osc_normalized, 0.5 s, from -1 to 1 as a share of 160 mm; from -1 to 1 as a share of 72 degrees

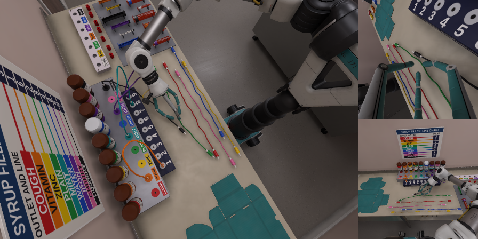R 490 -188 55, -21 66 -73, 6 -73 -68, 28, tips 0 -21 200, 18 11 200, -18 10 199. Base. Camera 624 -16 784, -18 -20 -96, -88 48 7

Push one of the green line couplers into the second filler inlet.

[0.021, 0.033, -0.010, 0.005, -0.006, 0.016, 0.67, 0.000, 0.000, 0.000, 0.000, 0.000, 0.000, 0.000, 0.000, 0.000, 0.000, 0.000, 0.000]
